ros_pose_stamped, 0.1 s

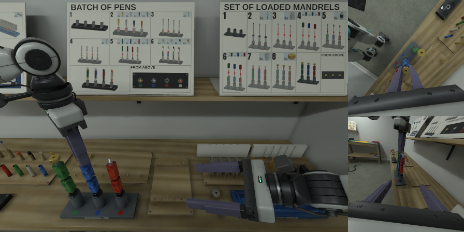R 422 -35 1000, 23 91 -34, 97 -25 0, 100. L 440 277 1055, 0 0 -100, 62 78 0, 23. Base. Head 4 31. Camera 160 6 1366, 85 6 -52, 7 -100 0
right_pose: {position: {x: 0.4222, y: -0.0353, z: 0.9999}, orientation: {x: -0.646, y: -0.502, z: -0.453, w: 0.354}}
right_gripper: {position: 0.0997}
left_pose: {position: {x: 0.4398, y: 0.2768, z: 1.0551}, orientation: {x: 0.330, y: 0.944, z: 0.002, w: 0.001}}
left_gripper: {position: 0.0234}
base: {forward: 0.0000, left: 0.0000, turn_left: 0.000}
head: {pan: 0.072, tilt: 0.542}

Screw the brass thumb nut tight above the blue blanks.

right_pose: {position: {x: 0.4223, y: -0.0352, z: 0.9999}, orientation: {x: -0.646, y: -0.502, z: -0.453, w: 0.354}}
left_pose: {position: {x: 0.4399, y: 0.2769, z: 1.0542}, orientation: {x: 0.326, y: 0.945, z: 0.002, w: 0.001}}
left_gripper: {position: 0.0384}
